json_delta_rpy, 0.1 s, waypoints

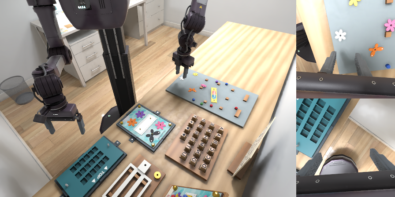R 519 -104 110, 17 -6 -98, -1 -100 6, 110. L 145 400 75, 0 0 -100, 78 62 0, 42. Base. Camera 876 243 646, -69 -4 -72, 0 100 -5

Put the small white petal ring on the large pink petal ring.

{"right": {"position": {"x": 0.6, "y": 0.1, "z": -0.2}, "rotation": {"roll": 0.2, "pitch": 0.8, "yaw": 0.0}}, "left": {"position": {"x": -35.0, "y": 15.1, "z": -15.0}, "rotation": {"roll": 0.0, "pitch": 0.1, "yaw": 1.2}}}
